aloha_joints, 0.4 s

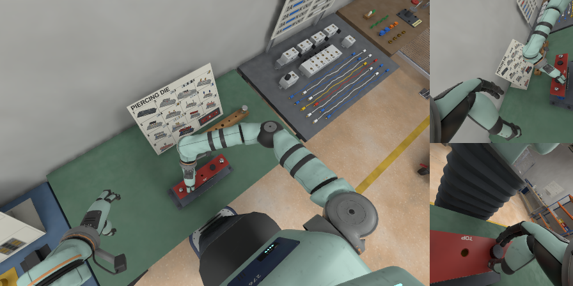R joints 69 25 -82 73 140 -82 -68, 381 0 986, -1 0 -100, -78 63 1, 33, tips 11 16 104, 20 62 105, 6 63 105. L joints 73 92 -50 131 114 -76 54, 380 225 1290, 0 0 -100, -87 50 0, 66, tips 12 0 104, 20 -79 105, 5 -79 105. Torso joints 417. Base. Camera 244 64 1844, 24 -27 -93, -60 -80 8
[1.281, 1.609, -0.865, 2.286, 1.997, -1.324, 0.941, 0.82, 0.012, 0.000, 0.104, 0.020, -0.079, 0.105, 0.005, -0.079, 0.105, 1.210, 0.441, -1.438, 1.276, 2.436, -1.436, -1.188, 0.41, 0.011, 0.016, 0.104, 0.020, 0.062, 0.105, 0.006, 0.063, 0.105, 0.417, 0.000, 0.000, 0.000]

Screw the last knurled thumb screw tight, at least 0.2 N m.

[1.280, 1.609, -0.865, 2.286, 1.997, -1.323, 0.939, 0.81, 0.012, 0.000, 0.104, 0.020, -0.079, 0.105, 0.005, -0.079, 0.105, 1.248, 0.309, -1.442, 1.107, 2.536, -1.730, -1.372, 0.40, 0.012, 0.017, 0.104, 0.021, 0.062, 0.105, 0.006, 0.063, 0.105, 0.417, 0.000, 0.000, 0.000]
